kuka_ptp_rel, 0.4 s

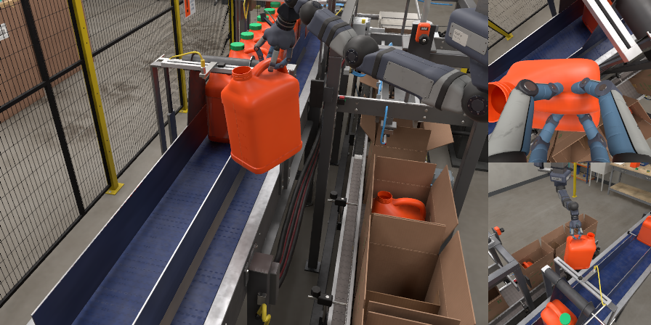R joints -123 88 34 0 -98 138, -377 572 1019, -22 33 -92, 93 -21 -30, 31, tips 0 -25 144, 20 -5 143, -4 23 145, -28 7 143. Torso joints 579. Base. Camera -680 -803 1538, 13 83 -55, 99 -16 -1

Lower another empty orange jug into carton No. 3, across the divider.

PTP_REL {A1 -0.03, A2 0.05, A3 -0.10, A4 0.10, A5 0.06, A6 -0.06}
GRIP(16.4)
SET_base({forward 66.9, left -100.4, turn_left -13.45})
